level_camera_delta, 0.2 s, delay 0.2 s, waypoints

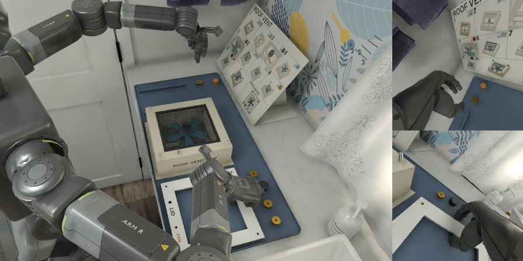R 152 798 458, 7 100 2, 96 -7 26, 48, tips 15 16 124, 24 78 125, 6 78 125, -10 41 66, -21 39 60. L 26 670 1004, 0 100 0, -31 0 -95, 28, tips 15 -25 124, 24 -68 125, 6 -68 125, -10 -40 66, -22 -39 59. Base. Camera 822, 1 74 68, 100 -2 0

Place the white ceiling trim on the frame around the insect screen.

R500500500500500500488t500506500i500494500m500494500r500500500l499500500 L500500500502501500501t500501500m500500500r500500499l500500500 B500500500
